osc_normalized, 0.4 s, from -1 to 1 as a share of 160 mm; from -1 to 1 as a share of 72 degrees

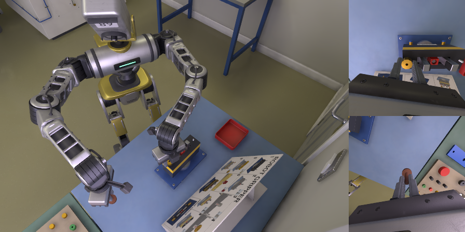R 588 -244 193, 0 0 -100, 90 -44 0, 11. L 541 -5 135, 0 0 -100, -13 99 0, 27. Base. Camera 887 -154 965, -52 26 -81, 44 90 0

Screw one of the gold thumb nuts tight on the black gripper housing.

[0.000, 0.000, 0.000, 0.000, 0.000, 0.000, 0.89, -0.001, 0.001, -0.002, 0.000, 0.000, -0.541, 0.75, 0.000, 0.000, 0.000]
